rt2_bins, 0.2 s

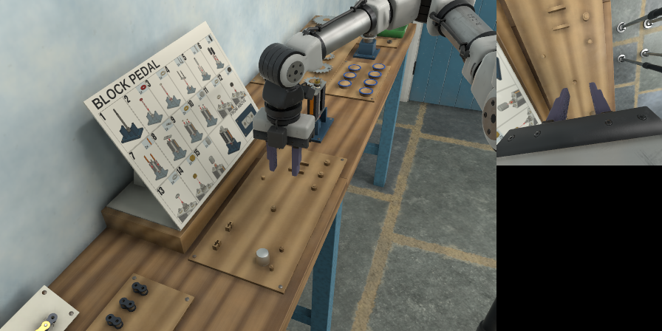R 623 -1 111, 0 -1 -100, -100 -4 0, 38. Camera 354 624 643, 39 -69 -61, -89 -45 -7

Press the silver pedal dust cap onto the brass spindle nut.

0 123 164 119 127 128 146 166
